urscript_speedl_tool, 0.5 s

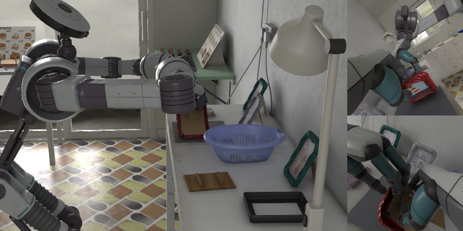R 83 708 2048, -3 97 25, 99 0 12, 16, tips 24 32 134, 26 82 136, 9 56 79. L 75 680 2103, 8 78 -62, -10 62 78, 27, tips 22 -35 153, 30 -82 154, 6 -82 154. Base. Camera 827, 0 34 94, 100 0 0

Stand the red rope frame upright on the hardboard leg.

speedl(in_tool([0.000, 0.000, 0.000, 0.00, 0.00, 0.00]), a=5) # right
rq_move(252) # right
set_thumb([0.000, 0.000, 0.000]) # right
set_index([0.000, 0.000, 0.000]) # right
set_middle([0.000, 0.000, 0.000]) # right
speedl(in_tool([0.001, 0.000, 0.006, 0.00, 0.00, 0.00]), a=5) # left
rq_move(200) # left
set_thumb([-0.002, -0.002, 0.001]) # left
set_index([0.000, 0.000, 0.000]) # left
set_middle([0.000, 0.002, 0.002]) # left
set_base([0.000, 0.000, 0.000])
